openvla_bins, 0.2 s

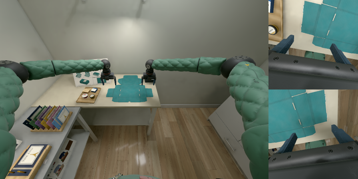R 137 -56 923, 0 73 68, 100 0 1, 104. L -245 -56 922, 0 73 68, 100 0 0, 110. Base. Head 0 42. Camera 1543, 0 -74 -68

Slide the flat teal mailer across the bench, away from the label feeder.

133 122 162 128 128 128 149 125 122 163 128 128 128 162 128 128 128 128 128
